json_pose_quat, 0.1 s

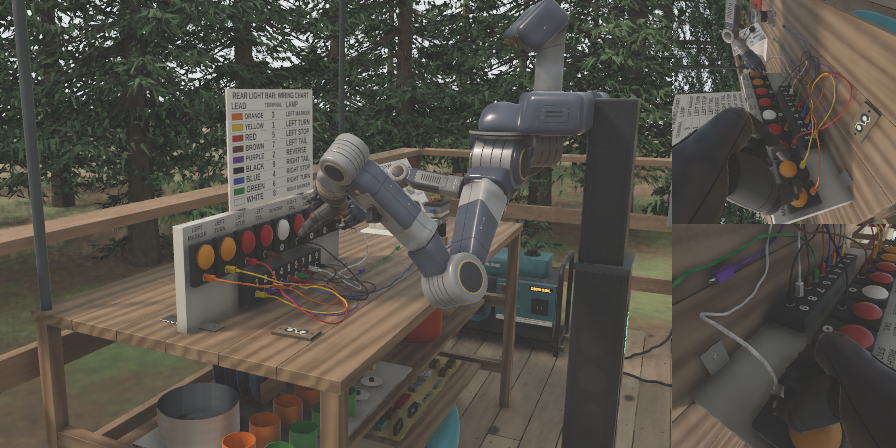R 685 -293 132, 79 -15 -59, -1 97 -26, 0, tips 17 37 124, 16 58 125, 6 45 63, -10 43 56, -22 42 51. L 401 440 286, 71 0 -71, 1 100 0, 13, tips 15 -27 124, 15 -67 126, 6 -44 74, -10 -41 66, -21 -39 59. Base. Camera -224 1534 556, 45 -87 -20, -89 -46 0
{"right": {"position": [0.685, -0.293, 0.132], "rotation": [0.435, -0.060, 0.891, -0.115], "gripper": 0.000, "thumb": [0.017, 0.037, 0.124], "index": [0.016, 0.058, 0.125], "middle": [0.006, 0.045, 0.063], "ring": [-0.010, 0.043, 0.056], "little": [-0.022, 0.042, 0.051]}, "left": {"position": [0.401, 0.440, 0.286], "rotation": [0.382, 0.003, 0.924, 0.000], "gripper": 0.013, "thumb": [0.015, -0.027, 0.124], "index": [0.015, -0.067, 0.126], "middle": [0.006, -0.044, 0.074], "ring": [-0.010, -0.041, 0.066], "little": [-0.021, -0.039, 0.059]}, "base": [0.000, 0.000, 0.000]}

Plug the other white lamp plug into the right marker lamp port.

{"right": {"position": [0.685, -0.292, 0.134], "thumb": [0.019, 0.062, 0.113], "index": [0.021, 0.034, 0.113], "ring": [-0.010, 0.043, 0.055]}, "left": {"position": [0.402, 0.440, 0.286], "ring": [-0.010, -0.041, 0.065], "little": [-0.021, -0.038, 0.059]}}
